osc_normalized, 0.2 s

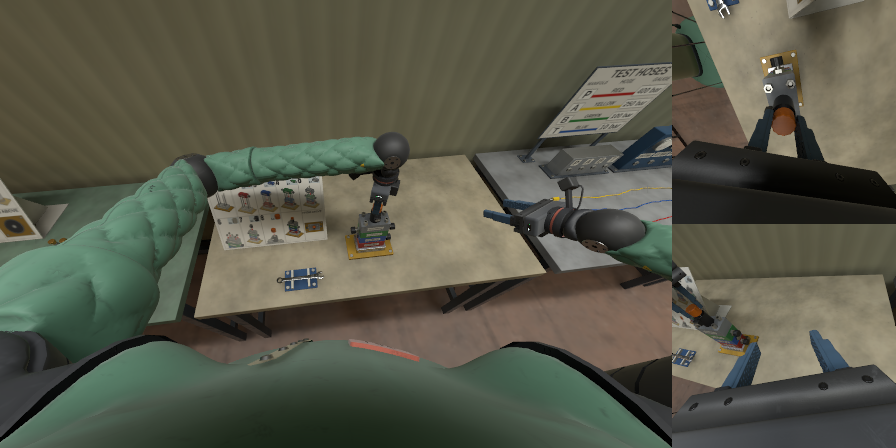R 528 -450 318, 72 39 -57, 48 -88 0, 70. L 583 -127 256, 0 0 -100, 96 -28 0, 30. Base. Head 1 55. Camera 132 -5 810, 57 1 -82, 2 -100 0

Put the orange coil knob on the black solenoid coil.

[0.000, 0.002, 0.001, 0.000, 0.000, 0.000, -0.27, 0.000, -0.006, 0.000, 0.002, 0.003, -0.638, 0.99, 0.000, 0.000, 0.000, 0.000, 0.000]
